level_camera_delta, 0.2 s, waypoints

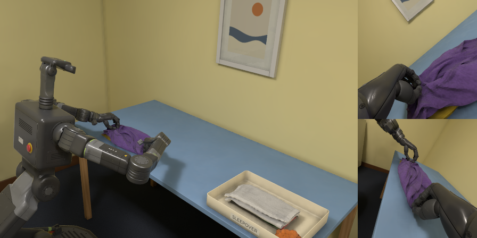R -151 918 1635, -24 94 24, -30 -31 90, 0, tips 14 39 125, 22 48 125, 2 48 126, -13 47 121, -28 49 109. L -357 884 1879, 42 86 28, -73 50 -47, 3, tips 17 -43 120, 21 -60 123, 4 -63 124, -13 -63 121, -27 -65 109. Base. Camera 1721, 1 40 92, 100 -3 0

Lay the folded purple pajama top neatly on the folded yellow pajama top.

R500500500t505534484i497482491m503490494r500501500l500501500 L499486502496504506507t499507503i500498501m500500500r500504500l500503500 B500500500
